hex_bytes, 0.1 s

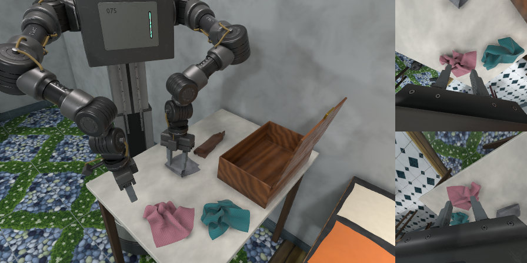R -188 622 548, 18 98 1, -48 8 87, 43. L -52 622 688, -3 98 -17, 93 -4 -36, 44. Base. Camera 822, 2 57 82, 100 -4 0

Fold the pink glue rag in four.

8037F48068008008009C77F880880780080080098F8D9801825
